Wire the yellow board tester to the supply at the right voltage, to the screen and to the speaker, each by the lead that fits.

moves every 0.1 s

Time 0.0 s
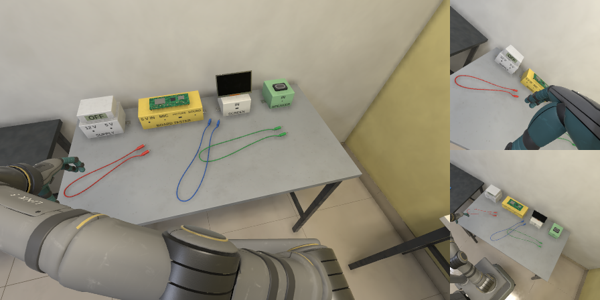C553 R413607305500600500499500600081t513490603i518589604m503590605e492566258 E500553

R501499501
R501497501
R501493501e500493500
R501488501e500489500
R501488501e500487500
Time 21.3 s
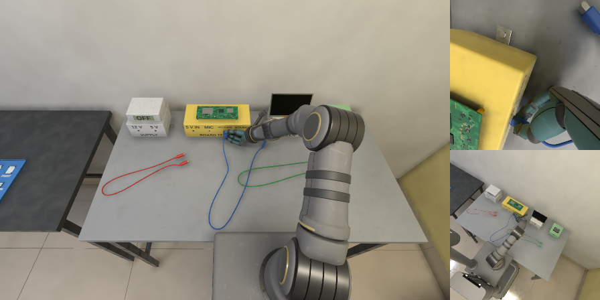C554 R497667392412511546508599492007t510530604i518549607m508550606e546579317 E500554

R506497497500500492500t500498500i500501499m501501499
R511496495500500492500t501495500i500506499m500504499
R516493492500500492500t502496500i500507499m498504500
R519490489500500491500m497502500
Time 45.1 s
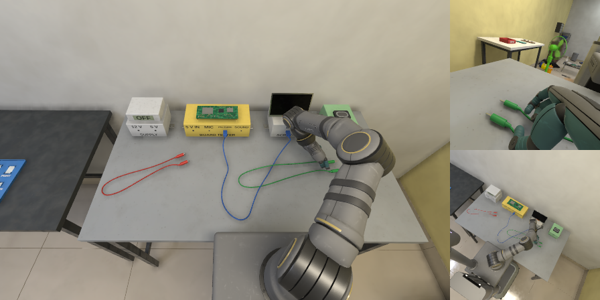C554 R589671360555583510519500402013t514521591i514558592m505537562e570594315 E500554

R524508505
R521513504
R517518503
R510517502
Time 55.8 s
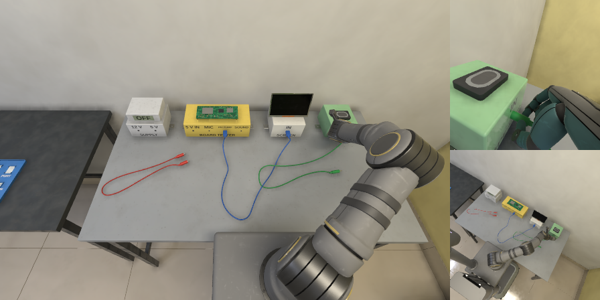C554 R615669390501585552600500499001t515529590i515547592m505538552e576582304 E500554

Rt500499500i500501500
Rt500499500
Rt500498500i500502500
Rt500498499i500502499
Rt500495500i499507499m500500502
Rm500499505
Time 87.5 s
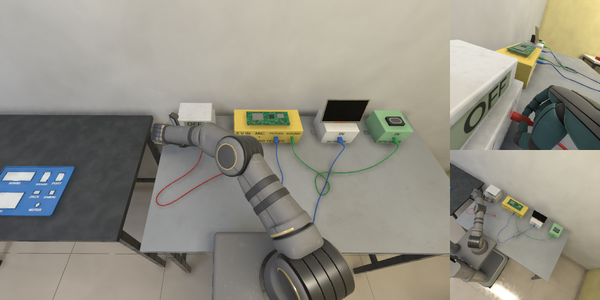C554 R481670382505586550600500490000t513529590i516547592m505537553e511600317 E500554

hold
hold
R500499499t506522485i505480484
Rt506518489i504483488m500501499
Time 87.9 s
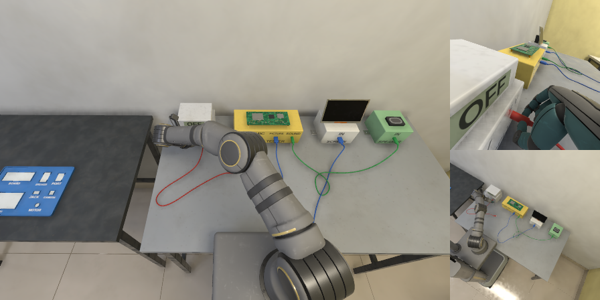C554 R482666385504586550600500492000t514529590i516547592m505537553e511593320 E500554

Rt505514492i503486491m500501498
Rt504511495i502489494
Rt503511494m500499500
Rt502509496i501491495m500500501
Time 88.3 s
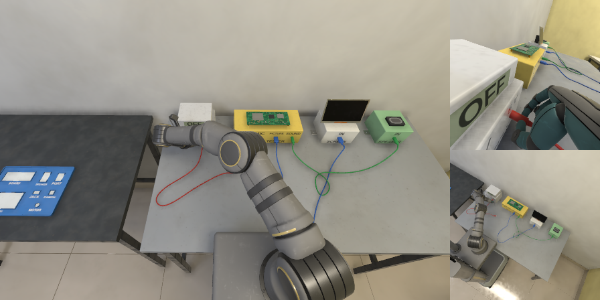C554 R481670381502587550600500495002t516529590i517547592m505538551e512597317 E500554

Rt500503499i499496498
Rt500499500i500500499m500501500
Rt500499500i500501500
Rt500498500i500502500
Ri500502500
Rt500494501i499507499m500499502
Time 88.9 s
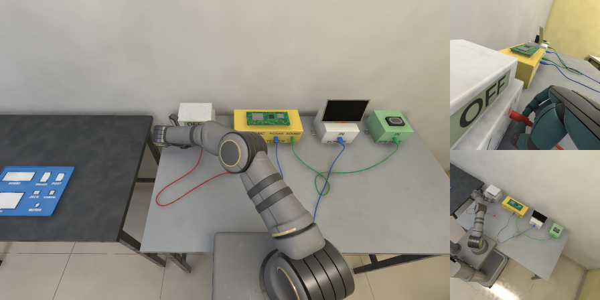C554 R481670381502586550600500495006t515526591i515550592m505539552e512597317 E500554

Rt500495500i499507499m500499504
Rt500498500i499504500m500498507
Rt500501499i500501500m500498506
R501499500m500499506
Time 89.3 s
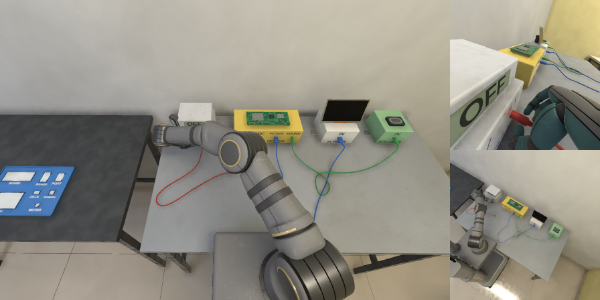C554 R481670381502586550600500495011t515523591i514556592m505536558e512597317 E500554

R501493498t500501500
R501486495
R501476489
R501470483499501500500
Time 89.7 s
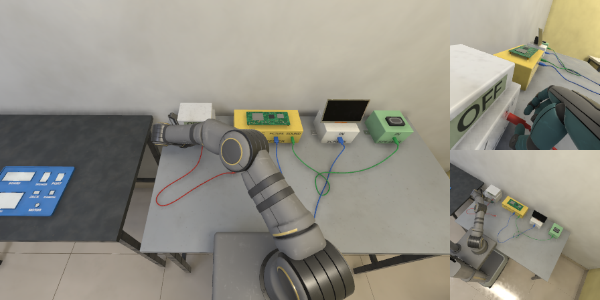C554 R482663383503586550600500493010t515524591i515555592m505536562e512590319 E500554

R503473481499505499500m500500501
R506481482498510499500
R512489478497516499500
R519493474497521499500
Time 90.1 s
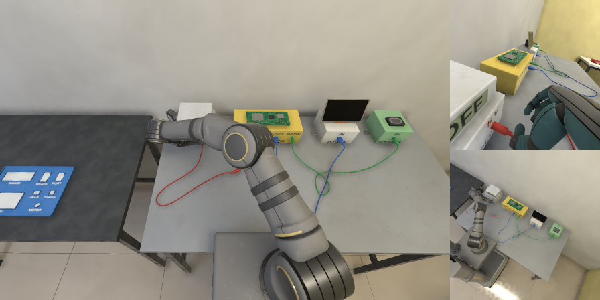C554 R482660374507587548599500487010t515524591i515555592m505536562e514589316 E500554

R527497468497524499500
R532500465498526498500
R534504463499526498500
R534507463500527498500
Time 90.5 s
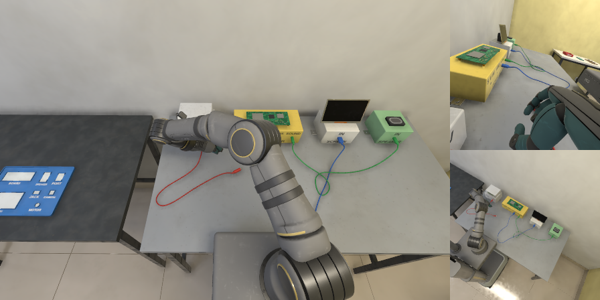C554 R492660363520588543592498461010t515524591i515555592m505536562e518586316 E500554

R533510465501527498500
R531511468502527497500
R526514471503526497500
R521516475503526497500
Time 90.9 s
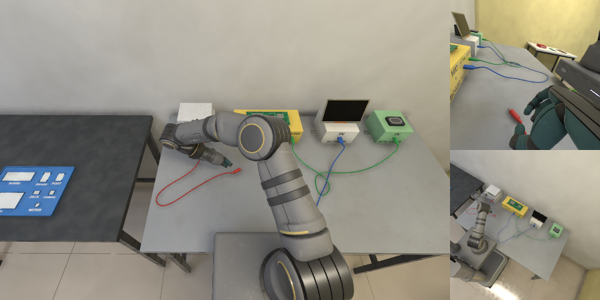C554 R502663353534586537577497437010t515524591i515555592m505536562e522585317 E500554

R515518480504526498500
R510519486504526498500
R506517492504522498500
R502515495503517498500
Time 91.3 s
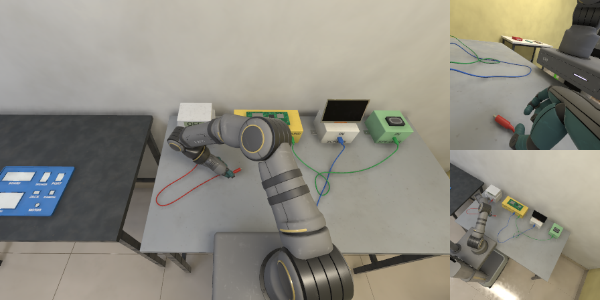C554 R506668348544584531559499420010t515524591i515555592m505536562e523589319 E500554

R501509498502511499500
R500505499
hold
hold
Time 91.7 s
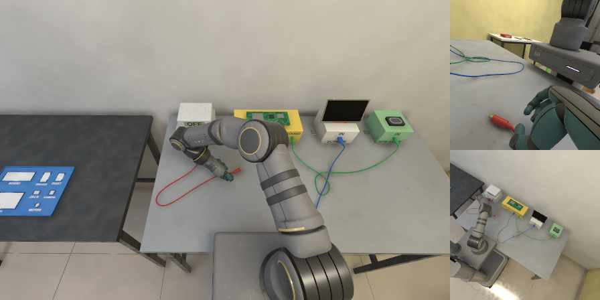C554 R506667349550583526547500412010t515524591i515555592m505536562e522587322 E500554

hold
R506500504t500497500i500502500
R512501507e509501503
R517505510
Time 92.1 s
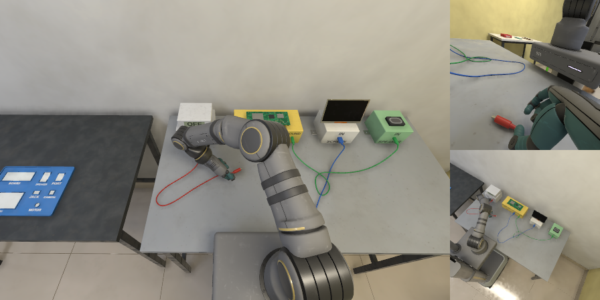C554 R508672348549583527549500413013t515521591i515557592m505536563e523591320 E500554

R519509510
R516514508
R512518506501499500500
R508517504
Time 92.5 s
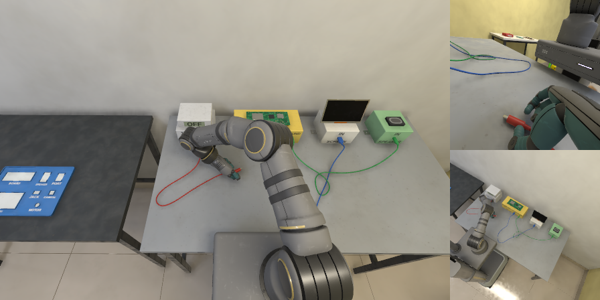C554 R512676350549583528549500413013t515521591i515557592m505536563e526594322 E500554

R504513502
hold
hold
hold
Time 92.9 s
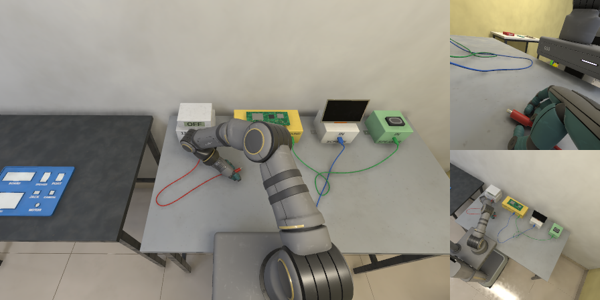C554 R513679351549583528550501413013t515521591i515557591m505536562e526595322 E500554

Rt499500500i499501500
Rm500501500
hold
hold
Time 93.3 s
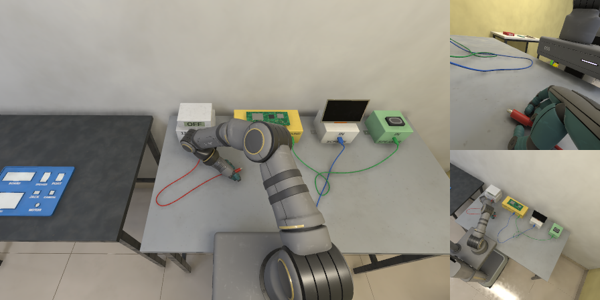C554 R513679351549583528550501413014t515521590i514557591m505537562e526595322 E500554

hold
Rt500503500i500498501
Rt500505500i500496501
hold
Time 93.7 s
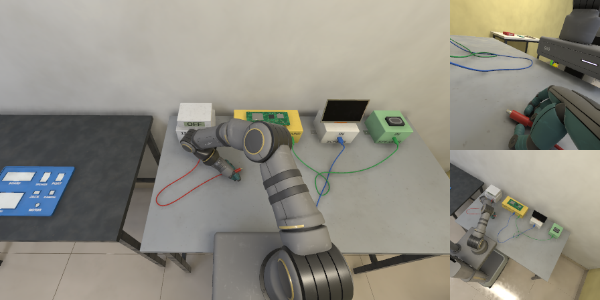C554 R513678351549583528550501413010t515524590i514556591m505537562e526595322 E500554

Ri501495500
Rt500502500i501495500
Ri501495500
Rt500502500i500495500
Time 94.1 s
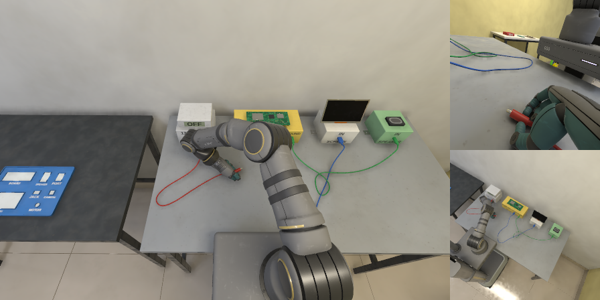C554 R513679351549583528550501413005t515526590i516550591m505537562e526595322 E500554

Ri500495500
Ri499500500
Rt500503498i501496498m500500499
Rt500508496i501492495m500500497
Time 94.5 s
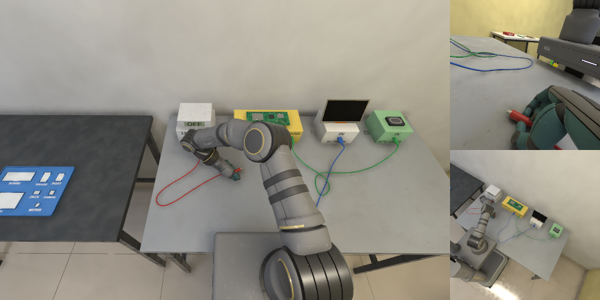C554 R513679351549583528550501413003t515527590i515548591m505537562e526595322 E500554

Rt501511495i502489494
R501500500t501510495m500500497
R501496500t501511495i502489495m500500497
R501491500
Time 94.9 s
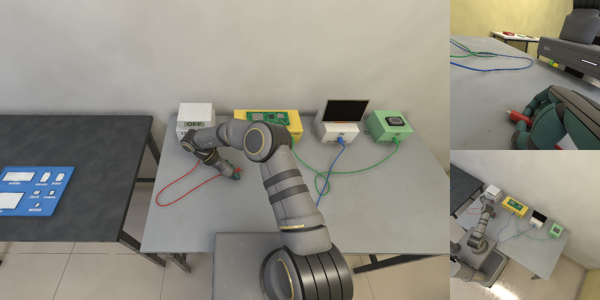C554 R513674353549583527547501412001t515528590i516547591m505537558e525591324 E500554

R501483500t500508497i501493497m500500497
R501478500500499500500t500505498i500496498
R501479501501496500500m500500498
R502482502502491500500i501495497m500500498
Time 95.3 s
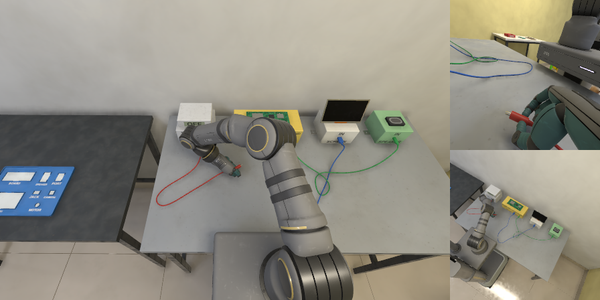C554 R513668354548583529549501413002t514528590i515547592m505537555e526587323 E500554

R502484503503485500500m500500498
R503484505504480500500
R504484507504477499500
R506485509503476499500
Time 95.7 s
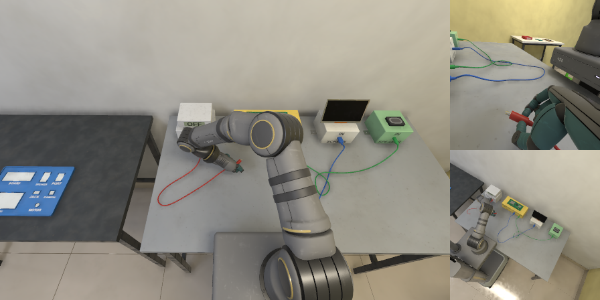C554 R513668353540581542568504427002t514528590i516547592m505537553e528584319 E500554

R507487511502476499500
R508488511501476499500
R509489511501476499500
R509491510500476499500
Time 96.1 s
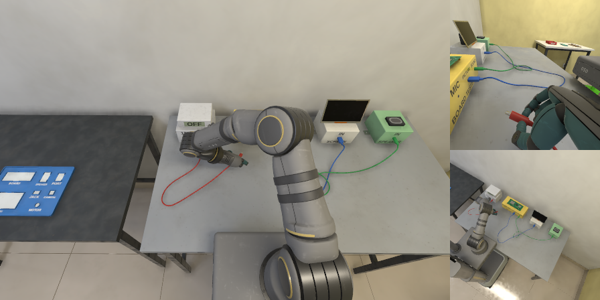C554 R515664357529580553585504447002t514528590i516547592m505537553e530578316 E500554

R510493509499476499500
R510495507498476499500
R511497504497475499500
R510499502496475499500
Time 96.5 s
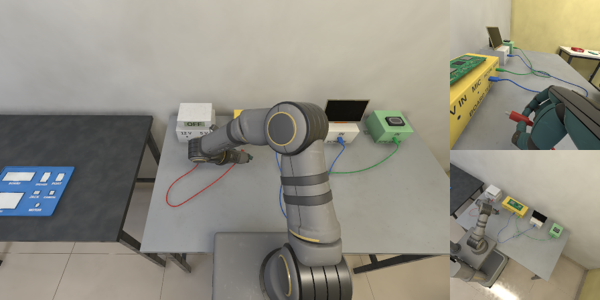C554 R518663359515581557596502471002t514528590i516547592m505537553e534572312 E500554

R510501499495476499500
R509503497495477499500
R506504497495481499500
R504504498496485500500
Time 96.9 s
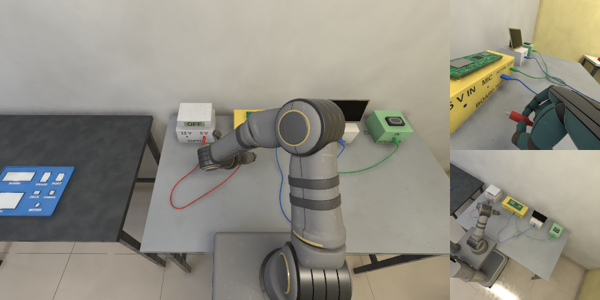C554 R520664359503584555600500495002t514528590i516547592m505537553e537567309 E500554

R502502499497490500500
hold
Rt502505498m500501499
hold
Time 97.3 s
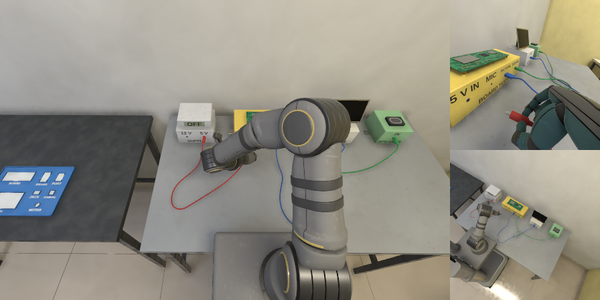C554 R520664358499585553600500501002t515528590i516547592m505538553e538566308 E500554

hold
hold
R501504510499501500500
R501509520
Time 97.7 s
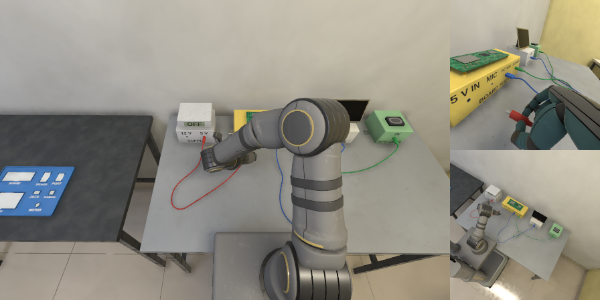C554 R520665360499585553600500501003t516528590i516547592m505538553e538566308 E500554

R502512530498501500500e503520517
R502514536497501500500
R503512539497501500500i501494497
R502510539497501500500
